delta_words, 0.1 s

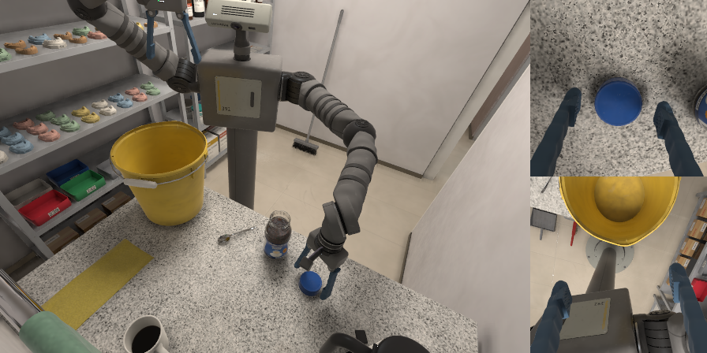R -249 265 807, 0 100 0, -100 0 10, 124. L 178 702 370, -9 99 -6, -57 0 82, 94. Camera 746, 4 66 75, 100 -6 0

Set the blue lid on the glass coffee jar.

R right 0 L left 1 down 21 tipaway 0
